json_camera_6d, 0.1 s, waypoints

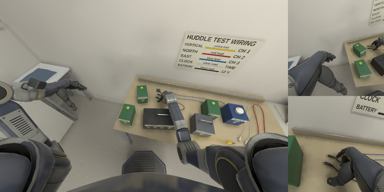R 149 16 873, -37 36 86, 51 -69 51, 49, tips 15 3 125, 16 90 125, 6 43 75, -10 40 66, -22 39 60. L -308 7 457, 34 54 77, 1 81 -58, 96, tips 15 12 123, 21 -106 124, 4 -106 125, -13 -107 122, -28 -104 102. Base. Camera 766, 0 -58 -81
{"right": {"position": [0.149, 0.016, 0.873], "rotation": [-0.776, -0.627, -0.072, 0.512, -0.692, 0.508], "gripper": 0.049, "thumb": [0.015, 0.003, 0.125], "index": [0.016, 0.090, 0.125], "middle": [0.006, 0.043, 0.075], "ring": [-0.010, 0.040, 0.066], "little": [-0.022, 0.039, 0.060]}, "left": {"position": [-0.308, 0.007, 0.457], "rotation": [0.941, -0.205, -0.269, 0.012, 0.814, -0.581], "gripper": 0.096, "thumb": [0.015, 0.012, 0.123], "index": [0.021, -0.106, 0.124], "middle": [0.004, -0.106, 0.125], "ring": [-0.013, -0.107, 0.122], "little": [-0.028, -0.104, 0.102]}, "base": [0.000, 0.000, 0.000]}

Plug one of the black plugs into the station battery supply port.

{"right": {"position": [0.123, 0.023, 0.894], "rotation": [-0.766, -0.640, -0.064, 0.504, -0.658, 0.559], "gripper": 0.049, "thumb": [0.015, 0.003, 0.124], "index": [0.016, 0.090, 0.125], "middle": [0.006, 0.043, 0.075], "ring": [-0.010, 0.040, 0.066], "little": [-0.021, 0.039, 0.060]}, "left": {"position": [-0.308, 0.006, 0.459], "rotation": [0.941, -0.205, -0.269, 0.012, 0.814, -0.581], "gripper": 0.096, "thumb": [0.015, 0.012, 0.123], "index": [0.021, -0.106, 0.124], "middle": [0.004, -0.106, 0.125], "ring": [-0.013, -0.107, 0.122], "little": [-0.028, -0.104, 0.102]}, "base": [0.000, 0.000, 0.000]}
